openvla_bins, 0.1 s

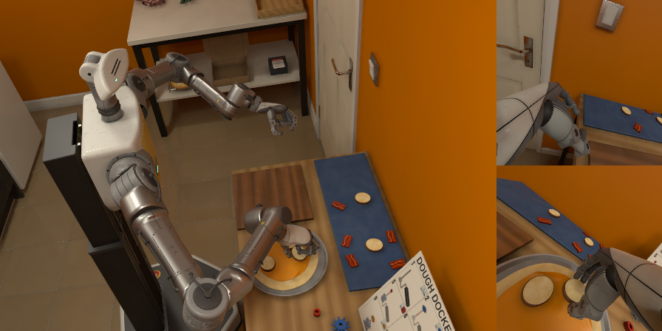R 166 276 1529, 13 71 69, 99 -16 -3, 45, tips 13 17 134, 26 78 136, 7 79 135, -11 44 68. L 147 -127 1816, 40 92 -7, -90 37 -23, 17, tips 16 -27 123, 18 -74 124, 7 -47 80, -11 -43 71. Base. Camera 1330, -12 -71 -70

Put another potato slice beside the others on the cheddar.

128 131 131 128 128 128 75 128 128 128 128 128 128 128 128 128 128 128 128 128 128 128 128 128 128 42 128 128 128 128 128 128 128 128 128 128 128 128 128 128 128
